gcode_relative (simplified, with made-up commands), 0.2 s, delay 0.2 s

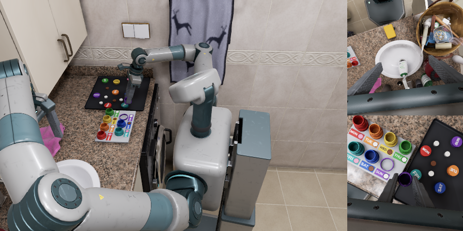R 504 -451 966, 30 16 -94, 48 -88 0, 39. L 476 216 1301, 0 0 -100, 0 100 0, 128. Base. Camera -9 654 1918, 17 -72 -67, -98 -22 -1

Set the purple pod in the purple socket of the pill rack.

T1 G91 G1 X0.5 Y15.4 Z-7.5 A0.1 B-0.1 C3.9 S30.7
T2 G91 G1 X0.2 Y0.3 Z-0.1
